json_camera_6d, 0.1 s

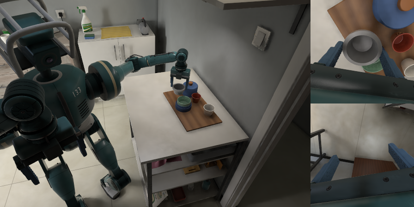R -239 153 486, 0 77 64, 76 -42 50, 110. L 149 -109 1208, 0 76 64, 94 22 -25, 81. Base. Camera 812, 0 -77 -64
{"right": {"position": [-0.239, 0.153, 0.486], "rotation": [-0.651, -0.489, 0.581, 0.759, -0.416, 0.501], "gripper": 0.110}, "left": {"position": [0.149, -0.109, 1.208], "rotation": [0.330, -0.608, 0.722, 0.944, 0.216, -0.250], "gripper": 0.081}, "base": [0.000, 0.000, 0.000]}

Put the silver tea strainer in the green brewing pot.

{"right": {"position": [-0.239, 0.136, 0.472], "rotation": [-0.651, -0.488, 0.581, 0.759, -0.416, 0.501], "gripper": 0.110}, "left": {"position": [0.149, -0.109, 1.209], "rotation": [0.330, -0.608, 0.722, 0.944, 0.215, -0.250], "gripper": 0.071}, "base": [0.000, 0.000, 0.000]}
